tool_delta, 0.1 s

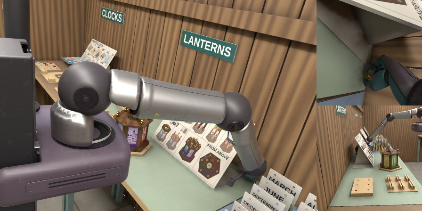R 499 630 912, 63 74 23, -29 -6 96, 11, tips 15 28 124, 15 65 126, 7 43 74, -10 40 66, -21 39 60. Base. Camera 646, 6 37 93, 99 -16 0

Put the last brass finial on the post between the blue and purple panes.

R500500500500500500494t500504500i501494500m500500500r500500500l500500500 B500500500
